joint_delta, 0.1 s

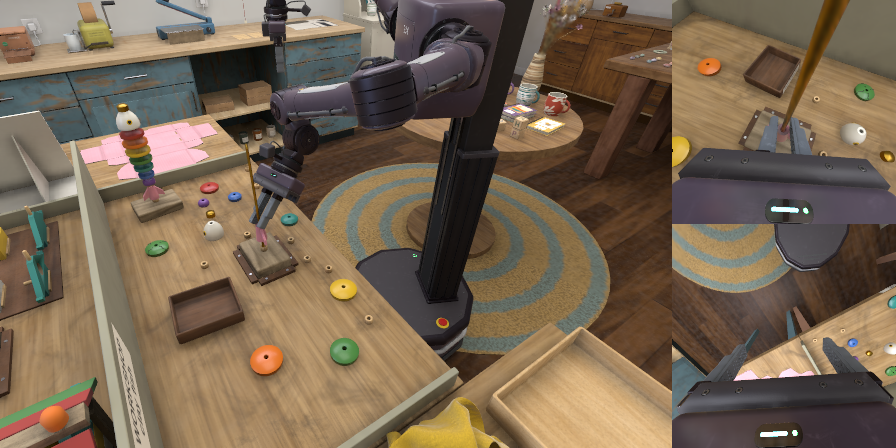R joints -35 138 50 109 -79 36 146, 460 -220 309, 1 -1 -100, -1 100 -1, 110. L joints 95 49 -113 111 -86 -47 22, 526 336 116, 52 48 -71, 69 -72 1, 16. Torso joints 722. Camera 434 1017 626, -10 -78 -61, -99 12 0

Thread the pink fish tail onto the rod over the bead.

R497500500501502498502500 L507455450464503521560496 T502
